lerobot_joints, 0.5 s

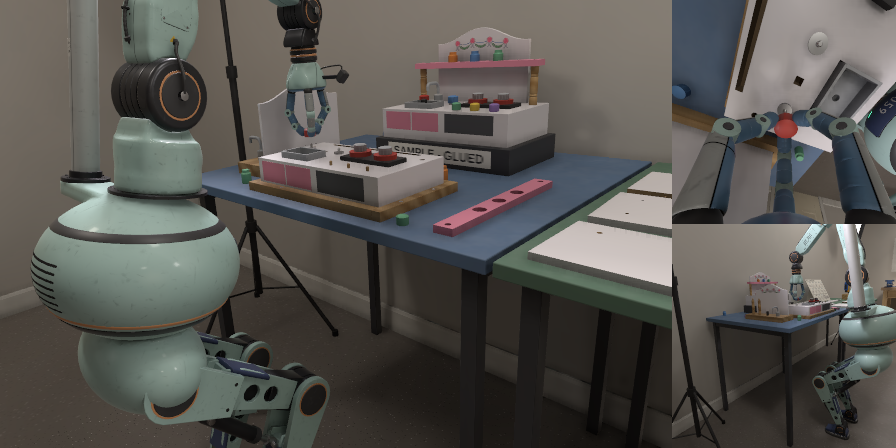R joints -8 0 126 -3 42 -164, 335 46 882, 1 0 -100, -99 12 -1, 20, tips 0 -16 146, 17 10 145, -16 10 146. Torso joints 156. Base. Camera -453 -860 1060, 65 69 -32, 71 -70 -7
{"j1.pos": -8.0, "j2.pos": 0.3, "j3.pos": 125.9, "j4.pos": -2.7, "j5.pos": 42.4, "j6.pos": -163.6, "grip.pos": 14, "thumb_x.pos": 0.0, "thumb_y.pos": -15.6, "thumb_z.pos": 145.5, "index_x.pos": 17.0, "index_y.pos": 9.9, "index_z.pos": 145.4, "middle_x.pos": -16.0, "middle_y.pos": 9.8, "middle_z.pos": 145.8, "t1.pos": 155.8, "forward.pos": 0.0, "left.pos": 0.0, "turn_left.pos": 0.0}

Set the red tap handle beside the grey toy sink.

{"j1.pos": -7.8, "j2.pos": 1.2, "j3.pos": 126.9, "j4.pos": -1.9, "j5.pos": 40.3, "j6.pos": -165.2, "grip.pos": 4, "thumb_x.pos": 0.0, "thumb_y.pos": 1.9, "thumb_z.pos": 135.8, "index_x.pos": -4.8, "index_y.pos": -3.1, "index_z.pos": 131.6, "middle_x.pos": 5.5, "middle_y.pos": -3.7, "middle_z.pos": 131.6, "t1.pos": 155.8, "forward.pos": 0.0, "left.pos": 0.0, "turn_left.pos": 0.0}
